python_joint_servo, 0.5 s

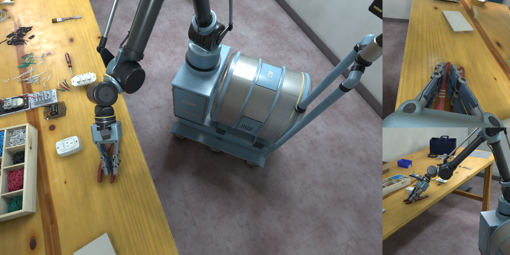R joints -74 22 136 37 56 125, 339 738 35, -33 68 -65, 90 44 0, 15. Camera 54 829 762, 11 -42 -90, -93 -37 6
arm.servo_j([-1.287, 0.378, 2.373, 0.653, 0.975, 2.190])
arm.gripper.move(0.015)

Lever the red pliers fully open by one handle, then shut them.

arm.servo_j([-1.296, 0.375, 2.378, 0.612, 0.931, 2.256])
arm.gripper.move(0.012)
